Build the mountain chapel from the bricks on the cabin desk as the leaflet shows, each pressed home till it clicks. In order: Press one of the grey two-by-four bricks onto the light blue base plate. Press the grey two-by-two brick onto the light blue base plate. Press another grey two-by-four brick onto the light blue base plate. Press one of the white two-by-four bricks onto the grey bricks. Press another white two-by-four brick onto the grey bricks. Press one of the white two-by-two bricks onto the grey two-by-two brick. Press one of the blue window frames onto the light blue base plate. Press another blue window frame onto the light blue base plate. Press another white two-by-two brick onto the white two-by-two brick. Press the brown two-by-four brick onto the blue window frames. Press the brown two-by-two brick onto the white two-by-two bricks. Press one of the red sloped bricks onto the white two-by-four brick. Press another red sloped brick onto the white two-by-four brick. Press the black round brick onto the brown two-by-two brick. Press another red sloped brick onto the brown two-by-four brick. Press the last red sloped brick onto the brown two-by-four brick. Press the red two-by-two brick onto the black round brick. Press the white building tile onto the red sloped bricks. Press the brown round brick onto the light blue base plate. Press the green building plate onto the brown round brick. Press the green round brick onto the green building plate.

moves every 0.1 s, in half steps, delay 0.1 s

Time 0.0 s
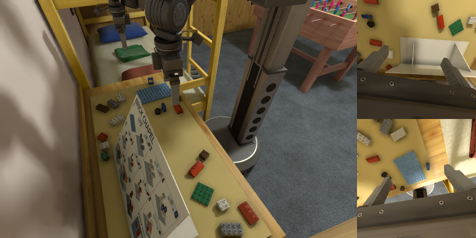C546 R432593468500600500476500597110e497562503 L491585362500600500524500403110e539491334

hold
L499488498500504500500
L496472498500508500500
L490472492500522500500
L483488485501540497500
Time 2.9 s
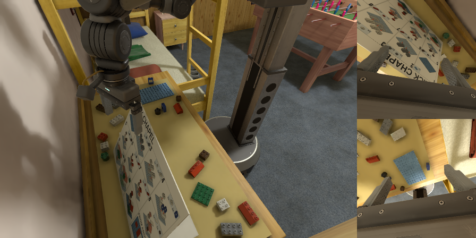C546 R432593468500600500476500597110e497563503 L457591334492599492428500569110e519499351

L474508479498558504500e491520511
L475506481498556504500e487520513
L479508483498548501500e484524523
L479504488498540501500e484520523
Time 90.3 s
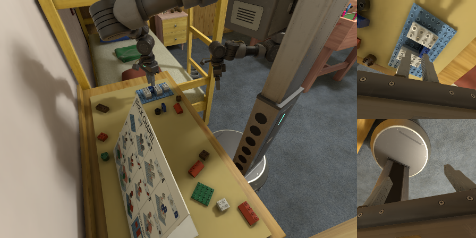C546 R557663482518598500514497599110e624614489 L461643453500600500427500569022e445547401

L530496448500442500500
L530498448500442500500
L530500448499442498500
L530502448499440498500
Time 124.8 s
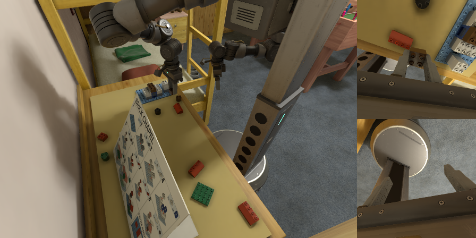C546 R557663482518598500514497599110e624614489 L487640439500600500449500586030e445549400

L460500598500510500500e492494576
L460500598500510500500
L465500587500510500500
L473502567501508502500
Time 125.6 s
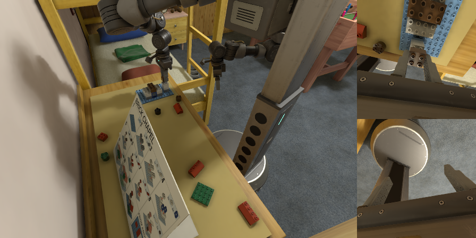C546 R557663482518598500514497599110e624614489 L477643464500600500457500590030e445550419

L500506500
hold
hold
hold
L502502499
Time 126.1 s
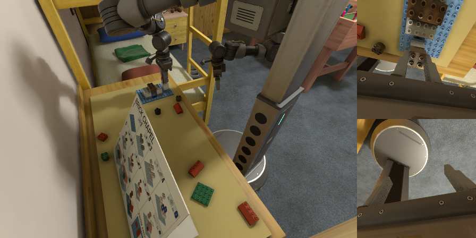C546 R557663482518598500514497599110e624614489 L477644464500600500457500590030e445550419

L501504497
L499504498500498500500
L500504500
L501504502
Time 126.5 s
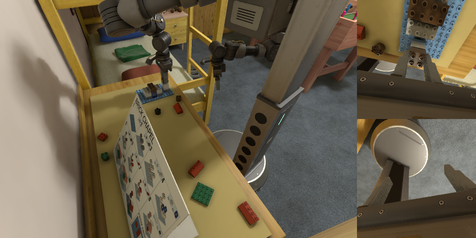C546 R557663482518598500514497599110e624614489 L477644464500600500456500590030e445550419

L500504500
L500508500
L500512500
L500516500
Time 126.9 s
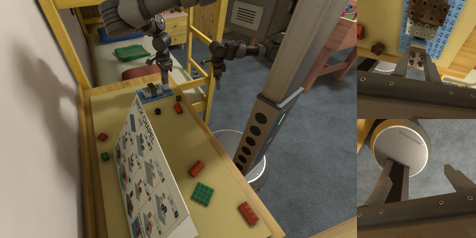C546 R557663482518598500514497599110e624614489 L477645464499600500456500590030e445551419

L500520500
hold
L500518500
hold
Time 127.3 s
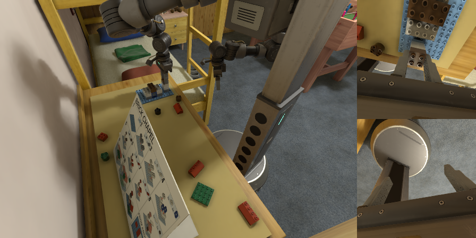C546 R557663482518598500514497599110e624614489 L477645464499600500456500590030e446551419

hold
L500510500
L500502500499500498510
L500502500499500498508
hold
L502500499
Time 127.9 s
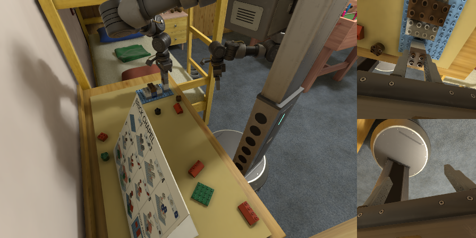C546 R557663482518598500514497599110e624614489 L477646464500600499456501590038e446551419

L502494499
L500478500
L501458497502502499511
L511448478e488462486
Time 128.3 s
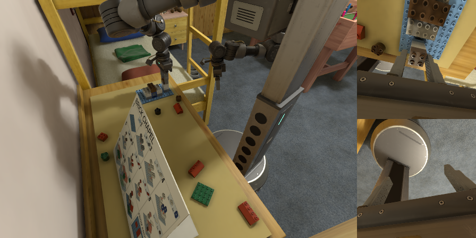C546 R557663482518598500514497599110e624614488 L477643464500600500456500590038e445549418

L524452450500504500522e486454480
L535472427500504500500e493470468
L542498413500506500509
L544524405500506500500
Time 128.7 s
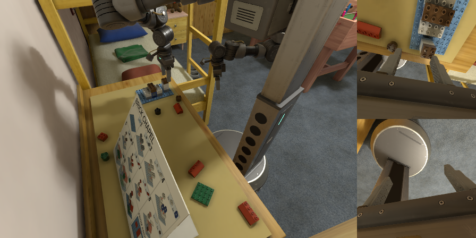C546 R557663482518598500514497599110e624614488 L482635453500600500458500591067e443543411

L540540410500506500507
L538552418
L537558424497504499505
L531556432498504501500
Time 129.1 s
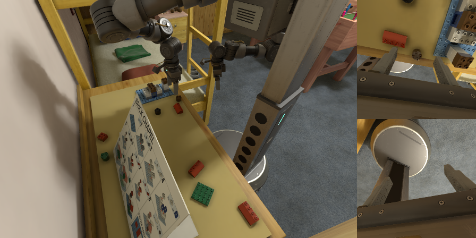C546 R557663482518598500514497599110e624614488 L491644434500600500462500592081e446551397

L524548447500504500500
L515536465
L508526483502502499500
L504514495
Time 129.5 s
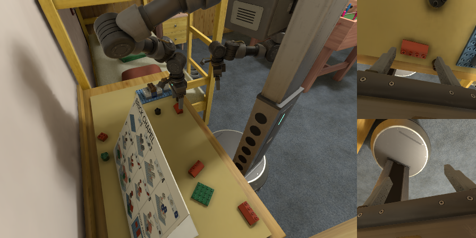C546 R557663482518598500514497599110e624614488 L495653425500600500464500593081e450555389

hold
hold
hold
L501516502
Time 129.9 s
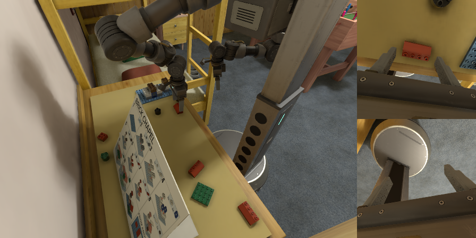C546 R557663482518598500514497599110e624614489 L496654424500600500464500593081e450555388

L501534502
L500538500
L500528500
L500516500
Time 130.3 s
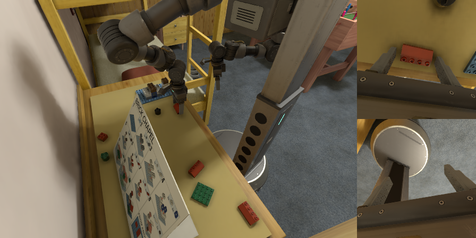C546 R557663482518598500514497599110e624614489 L496661424500600500464500593081e452559388

hold
hold
L501498502500500500460
L500498500500500500460
L500500500500502500460
